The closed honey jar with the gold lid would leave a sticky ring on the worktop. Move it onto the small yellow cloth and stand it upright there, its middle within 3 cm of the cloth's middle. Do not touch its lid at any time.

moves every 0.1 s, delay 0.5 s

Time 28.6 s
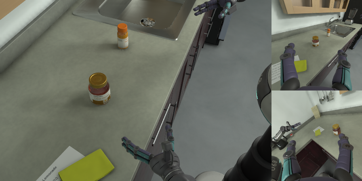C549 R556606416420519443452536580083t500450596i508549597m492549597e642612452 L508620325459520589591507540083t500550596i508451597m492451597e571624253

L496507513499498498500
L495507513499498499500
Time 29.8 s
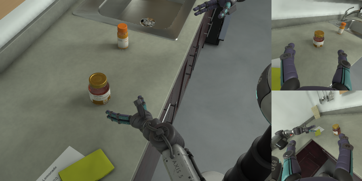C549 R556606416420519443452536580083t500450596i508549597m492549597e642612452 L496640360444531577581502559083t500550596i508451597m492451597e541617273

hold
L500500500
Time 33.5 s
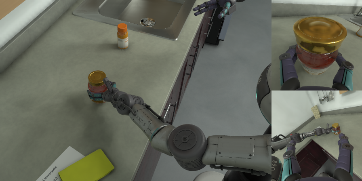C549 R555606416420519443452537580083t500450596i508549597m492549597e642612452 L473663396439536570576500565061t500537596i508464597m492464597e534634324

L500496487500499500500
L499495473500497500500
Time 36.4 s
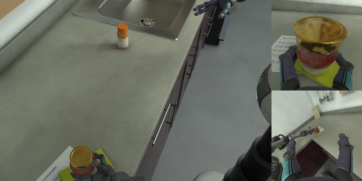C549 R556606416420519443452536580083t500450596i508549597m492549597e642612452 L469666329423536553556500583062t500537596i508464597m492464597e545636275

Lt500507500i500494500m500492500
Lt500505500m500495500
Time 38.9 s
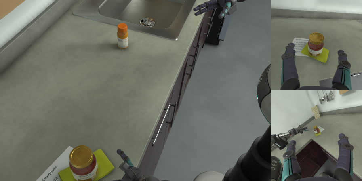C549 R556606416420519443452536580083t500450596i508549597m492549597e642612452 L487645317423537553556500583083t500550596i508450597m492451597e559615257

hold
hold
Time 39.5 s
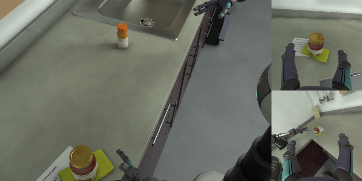C549 R556606416420519443452536580083t500450596i508549597m492549597e642612452 L487645317423537553556500583083t500550596i508450597m492451597e559615257

hold
hold
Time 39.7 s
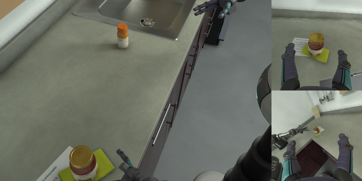C549 R556606416420519443452536580083t500450596i508549597m492549597e642612452 L487645317423537553556500583083t500550596i508450597m492451597e559615257

done
